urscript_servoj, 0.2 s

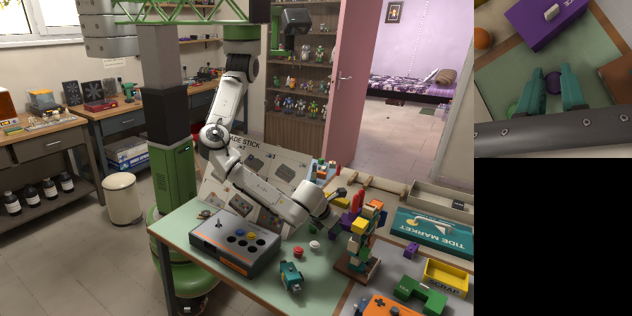R joints 83 62 -110 74 -71 52 -82, 785 -175 42, 31 54 -78, 87 -50 0, 23. Torso joints 513. Base. Camera 903 -1016 686, -46 78 -43, 86 50 -1
servoj([1.4477, 1.0849, -1.9167, 1.2920, -1.2420, 0.9028, -1.4279])
rq_move(192)
set_torso([0.513])
set_base([0.000, 0.000, 0.0000])

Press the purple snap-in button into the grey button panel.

servoj([1.4501, 1.0932, -1.9154, 1.3036, -1.2418, 0.9046, -1.4181])
rq_move(254)
